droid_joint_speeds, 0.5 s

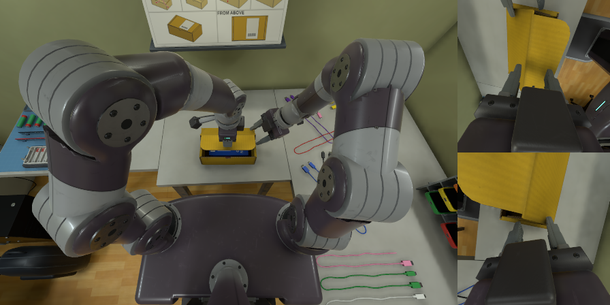R joints 6 10 39 106 57 38 -172, 394 -108 917, 8 51 -86, 88 37 30, 50. L joints -38 -2 29 111 -12 35 -44, 342 3 995, 18 1 -98, -98 1 -18, 50. Torso joints 683. Base. Head 0 63. Camera 5 -1 1538, 45 0 -89, 0 -100 0

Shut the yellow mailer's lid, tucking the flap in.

[0.00, 0.00, 0.00, 0.00, 0.00, 0.00, 0.00, 0.47, -0.01, 0.01, 0.00, -0.01, 0.00, 0.00, 0.02, 0.47, 0.000, 0.000, 0.000, 0.000, 0.00, 0.00]
